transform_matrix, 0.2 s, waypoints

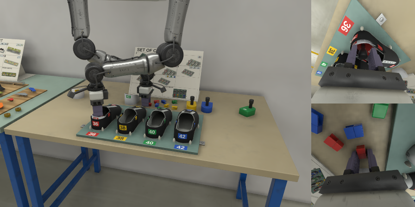R -43 57 15, 0 0 -100, 100 0 0, 24. L 272 -70 89, 0 1 -100, -87 -49 0, 32. Base. Camera 1135 397 538, -89 -22 -39, -24 97 2
right matrix: 0.002 1.000 -0.003 -0.043 1.000 -0.002 -0.002 0.057 -0.002 -0.003 -1.000 0.015; gripper: 0.024
left matrix: 0.493 -0.870 -0.004 0.272 -0.870 -0.493 0.008 -0.070 -0.009 0.000 -1.000 0.089; gripper: 0.032
base: 0.000 0.000 0.000

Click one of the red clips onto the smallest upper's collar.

right gripper: 0.000
left matrix: 0.493 -0.870 -0.004 0.272 -0.870 -0.493 0.006 -0.070 -0.008 0.001 -1.000 0.089
